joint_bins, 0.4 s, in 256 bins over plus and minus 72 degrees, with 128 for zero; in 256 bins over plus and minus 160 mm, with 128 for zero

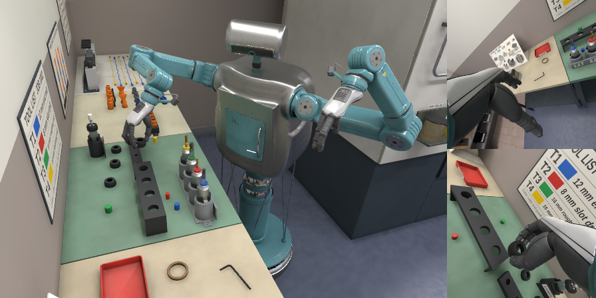R joints 121 42 -98 114 69 -82 80, 541 -161 1021, 1 0 -100, 99 -10 1, 34, tips 15 23 124, 24 71 125, 6 72 125. L joints 33 90 37 120 102 -109 32, 339 412 1181, 0 0 -100, -100 0 0, 96, tips 15 12 123, 21 -106 124, 4 -106 125. Torso joints 234. Base. Camera 1115 686 1604, -66 -54 -52, -65 76 4

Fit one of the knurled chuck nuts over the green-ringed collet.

132 118 136 132 139 133 115 50 128 128 128 128 128 128 128 128 128 128 127 128 129 127 128 128 255 128 128 128 128 128 128 128 128 128 130 128 128 128
